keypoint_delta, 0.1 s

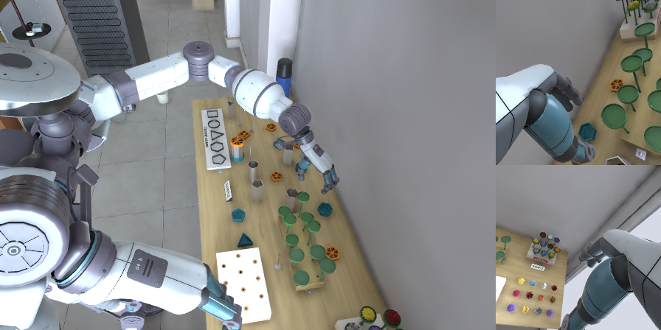R -94 484 177, 0 100 0, 99 0 -12, 119, tips 21 -14 152, 30 130 154, 6 130 155. L 241 896 772, 0 100 0, -84 0 55, 72, tips 22 -11 153, 33 -104 155, 9 -104 154. Base. Camera 1931, 0 72 69, 100 0 0

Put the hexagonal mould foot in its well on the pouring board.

R500500500500501500500501500t500500500i500500500 L529531506507500502493500498t500497500i500502500m500502500 B500500500
